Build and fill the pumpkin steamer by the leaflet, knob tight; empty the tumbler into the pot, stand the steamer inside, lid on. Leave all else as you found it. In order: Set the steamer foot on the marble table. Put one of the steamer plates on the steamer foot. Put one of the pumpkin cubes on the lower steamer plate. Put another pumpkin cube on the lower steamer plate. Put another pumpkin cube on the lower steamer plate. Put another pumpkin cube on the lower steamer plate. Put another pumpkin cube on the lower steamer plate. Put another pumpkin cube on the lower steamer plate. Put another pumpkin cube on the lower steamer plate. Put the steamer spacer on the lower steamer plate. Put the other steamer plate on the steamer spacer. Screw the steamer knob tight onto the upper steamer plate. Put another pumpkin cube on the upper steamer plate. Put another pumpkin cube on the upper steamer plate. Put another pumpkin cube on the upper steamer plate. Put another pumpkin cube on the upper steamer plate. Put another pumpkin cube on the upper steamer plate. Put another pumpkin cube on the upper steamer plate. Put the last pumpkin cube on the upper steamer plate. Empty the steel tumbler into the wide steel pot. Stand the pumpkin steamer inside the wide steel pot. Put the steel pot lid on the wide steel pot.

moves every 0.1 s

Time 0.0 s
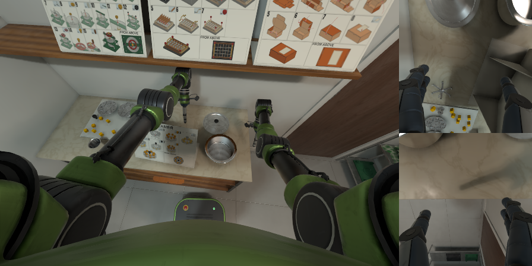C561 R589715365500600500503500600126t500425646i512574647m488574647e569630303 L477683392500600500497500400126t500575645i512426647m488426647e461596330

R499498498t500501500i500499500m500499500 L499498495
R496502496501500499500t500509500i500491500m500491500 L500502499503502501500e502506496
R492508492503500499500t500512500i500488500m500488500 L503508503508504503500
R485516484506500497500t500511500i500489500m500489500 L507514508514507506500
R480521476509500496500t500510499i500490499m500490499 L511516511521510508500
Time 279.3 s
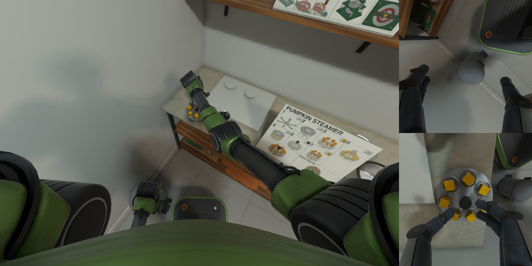C561 R494676403498600497454497411037t500472645i512527647m488527647e523618310 L441717268492596528504528404126t500575645i512426647m488426647e439636186

hold
R500505499
R500511499
R500519499
R500524499
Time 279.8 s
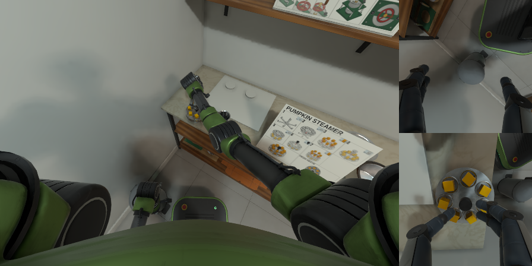C561 R494679404498600497454497411037t500472645i512527647m488527647e523618311 L441717268492596528504528404126t500575645i512426647m488426647e439636186

R500523499
R500518499
R501510499
hold
R501501498
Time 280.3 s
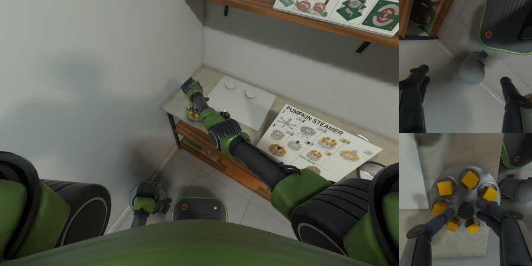C561 R494686404498600497454497411037t500472645i512527647m488527647e522616312 L441717268492596528504528404126t500575645i512426647m488426647e439636186

hold
hold
hold
Rt500504500i500495500m500494500
hold
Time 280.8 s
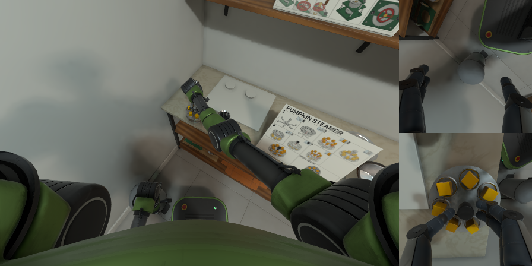C561 R494687403498600497454497411037t500472645i512527647m488527647e522617311 L441717268492596528504528404126t500575645i512426647m488426647e439636186

Rt500504500i500495500m500494500
Rt500504500i500495500m500494500
Rt500504501i500495500m500494500
Rt500504500i500495500m500494500
Rt500499500i500495500m500499500
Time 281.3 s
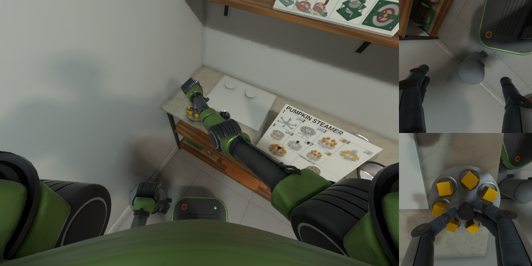C561 R494687403498600497454497411023t500478646i512519647m488518647e522617311 L441717268492596528504528404126t500575645i512426647m488426647e439636186

Rt500502499i500499500m500498499
Rt500514495i500491497m500489496
Rt500525489i500483493m500480492
hold
hold
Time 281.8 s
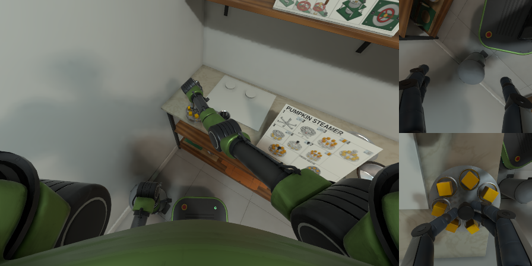C561 R494687403498600497454497411019t500480644i512517646m488517647e522616311 L441717268492596528504528404126t500575645i512426647m488426647e439636186

R500494499t500522491
R500486499
R502471500t500523490i500482493m500480492
R504455500500500500500t500526488i500480491m500477490
R510441501500501500500t500529486i500478490m500475489
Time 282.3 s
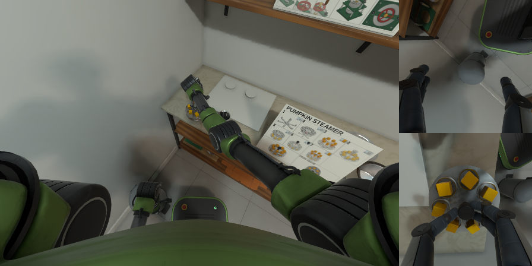C561 R495680403498600497454497411019t500480644i512517646m488517647e523618310 L441717268492596528504528404126t500575645i512426647m488426647e439636186

R519434501t500530485i500476489m500474488
R529433502499502500500
R538436503499503500500
R545439503499504500500
R550443503499504500500
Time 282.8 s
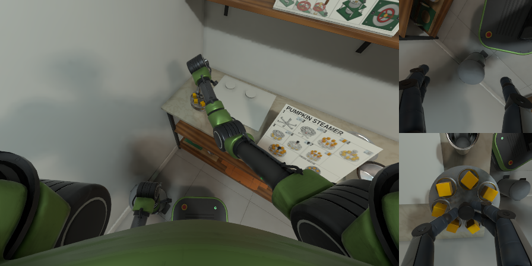C561 R506655405498600497451496413019t500481644i512517646m488517647e527618312 L441717268492596528504528404126t500575645i512426647m488426647e439636186

R554446502499505500500
R557449500499505500500
R560452498499506500500
R562456497499506500500
R563459495499506500500
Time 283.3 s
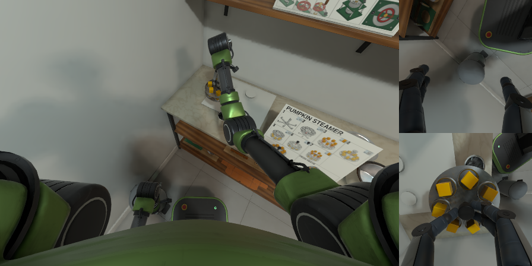C561 R529635405497600496445495417019t500481644i512517646m488517647e537616316 L441717268492596528504528404126t500575645i512426647m488426647e438636186

R564461493499507500500
R565464490499507500500
R567467486499508500500
R567471483499508500500
R568473480499508499500
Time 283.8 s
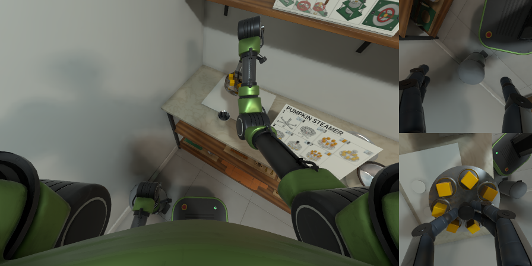C561 R555622401496600495436494423019t500481644i512517646m488517647e550614319 L441717268492596528504528404126t500575645i512426647m488426647e438636186

R567476477500508499500
R567479475500509500500
R567482472500510500500
R567484471500510500500
R567485469500510500500
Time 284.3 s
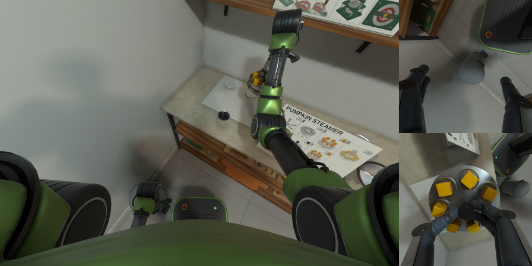C561 R580614393496600495428494431019t500481644i512517646m488517647e564615318 L441717268492596528504528404126t500575645i512426647m488426647e438636186

R566487468500510500500
R565487467500510500500
R565488466500510500500
R565488465500510499500
R564488465500510499500
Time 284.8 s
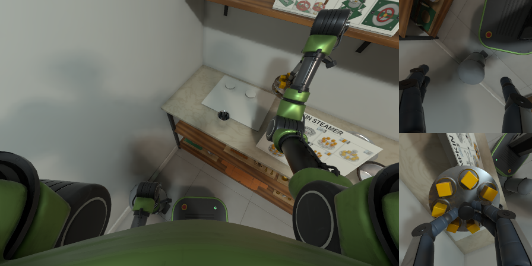C561 R610610378495600496418494443019t500481644i512517646m488517647e579616314 L441717268492596528504528404126t500575645i512426647m488426647e438636186

R564488464499510499500
R563488464499510500500
R563488463500510500500
R562488462500510499500
R562488460500510499500
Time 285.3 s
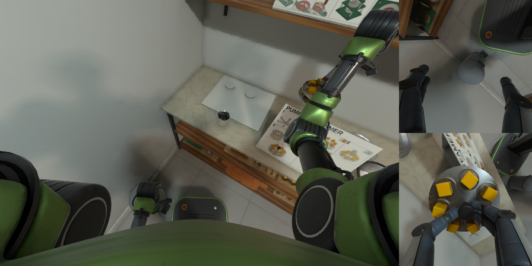C561 R636606364494600497411494455019t500481644i512517646m488517647e594614309 L441717268492596528504528404126t500575645i512426647m488426647e438636186

R561489459500509499500t500528486i500475488m500473487
R560489458500509499500
R559491457500509499500
R558492456499509499500
R558492455499508499500
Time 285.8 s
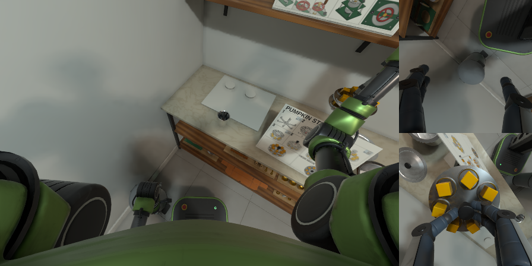C561 R661603347495600497406494467019t500481644i512517646m488517647e608610301 L441717268492596528504528404126t500575645i512426647m488426647e438636186

R558493455499508499500
R557495454500508499500
R556497453500508499500
R556499452500508499500
R555502451500508499500
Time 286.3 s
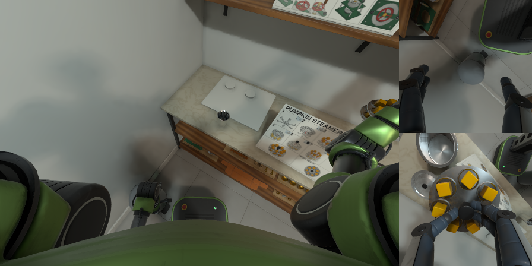C561 R685603329495600497403494478019t500481644i512517646m488517647e620605291 L441717268492596528504528404126t500575645i512426647m488426647e438636186

R554504450500508499500
R552508450500507499500
R550513449500507499500
R547519449500506499500
R543527450501506499500
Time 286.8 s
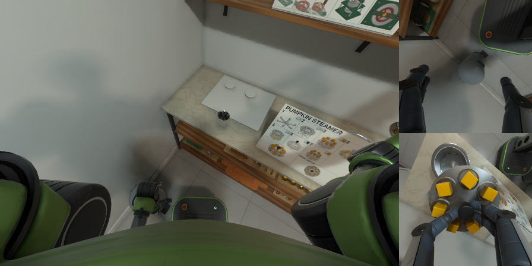C561 R707608309495600497401494488019t500481644i512517646m488517647e629602279 L441717268492596528504528404126t500575645i512426647m488426647e438636187

R537535452501505499500
R531544454501505499500
R524551458
R517557463501503498500
R511562468
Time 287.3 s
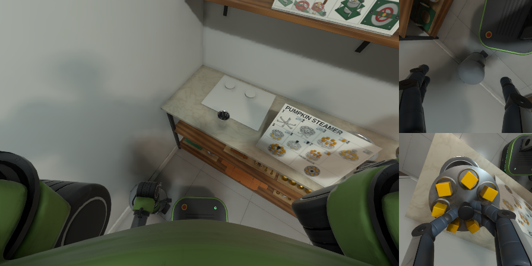C561 R720627291495600499400495494019t500481644i512517646m488517647e631607267 L441717268492596528504528404126t500575645i512426647m488426647e438636187

R506566474
R502565480501501499500
R500561486
R499550491
R498536495
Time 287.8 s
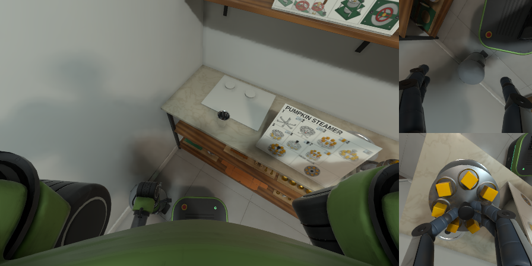C561 R722653284496600500400496496019t500481644i512517646m488517647e626618261 L441717268492596528504528404126t500575645i512426647m488426647e438636187

R498522497
R498510499
hold
hold
hold
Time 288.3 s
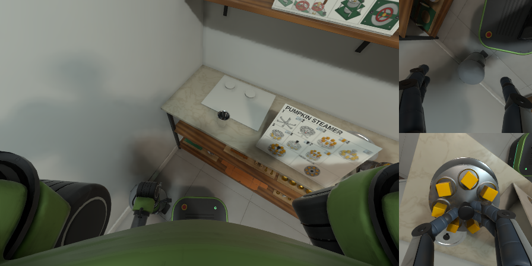C561 R722660283496600500400496496019t500481644i512517646m488517647e624620261 L441717268492596528504528404126t500575645i512426647m488426647e438636187

hold
hold
R498496499
R497496499
hold
